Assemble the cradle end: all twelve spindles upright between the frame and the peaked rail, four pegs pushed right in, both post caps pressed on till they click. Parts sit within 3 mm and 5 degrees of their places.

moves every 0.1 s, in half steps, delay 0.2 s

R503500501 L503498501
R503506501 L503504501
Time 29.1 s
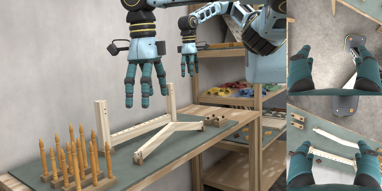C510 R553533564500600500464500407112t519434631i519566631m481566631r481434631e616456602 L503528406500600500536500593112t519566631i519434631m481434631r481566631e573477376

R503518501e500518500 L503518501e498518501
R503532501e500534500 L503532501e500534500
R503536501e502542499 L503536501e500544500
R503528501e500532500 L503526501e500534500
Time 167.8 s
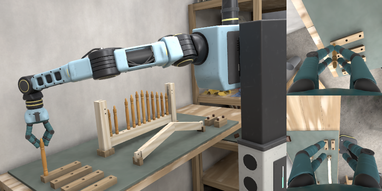C510 R623542638500600500573500432043t519470631i519530631m481530631r481470631e688504600 L398580494500600500589500545000t519508631i519493631m481487631r481516631e470511471

Lt500495498i500508496m500511496r500489496
Lt500498499i500503498m500506498r500494498
hold
L502496499
L502490499
L502472499
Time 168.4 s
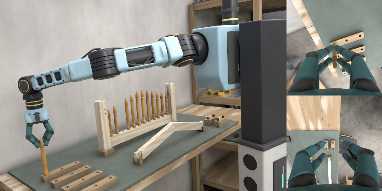C510 R623542638500600500573500432043t519470631i519530631m481530631r481470631e688504600 L398580494500600500589500545000t519507630i519494630m481488631r481515631e470511471

L502442499
L504412501
L511390502500498500500
L532394512500490500500
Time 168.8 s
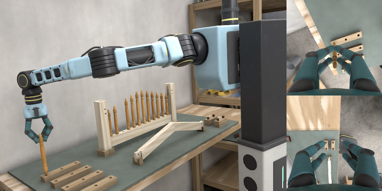C510 R623542638500600500573500432043t519470631i519530631m481530631r481470631e688504600 L398573494500600500589500545000t519507630i519494630m481488631r481515631e470510470

L566422530500480500500
L596454545500472500500
L616480552499468498500
L623494554501466497500
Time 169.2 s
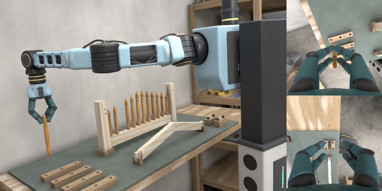C510 R623542638500600500573500432043t519470631i519530631m481530631r481470631e688504600 L405557497499600500585501552000t519507630i519494630m481488631r481515631e473505464

L626500555501466497500
L624500556501466497500
L624500556501464496500e517496477
L622500557502464495500e512500485
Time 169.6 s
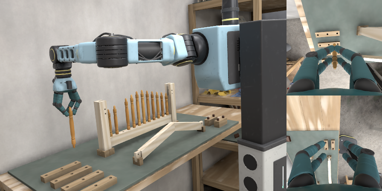C510 R623542638500600500573500432043t519470631i519530631m481530631r481470631e688504600 L427555507498600499573502569000t519507630i519494630m481488631r481515631e480501453

L621498559503464497500e504504494
L616498565501464497500
L611496575501464497500
L606496584501466496500
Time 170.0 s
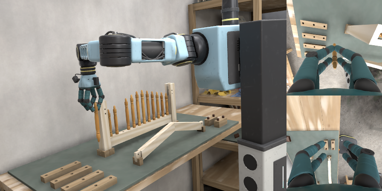C510 R623542638500600500573500432043t519470631i519530631m481530631r481470631e688504600 L448555518498600500556501583000t519507630i519494630m481488631r481515631e482501449

L600496590501466496500
L595494594501466497500
L592494597501466497500
L566494602502468499500
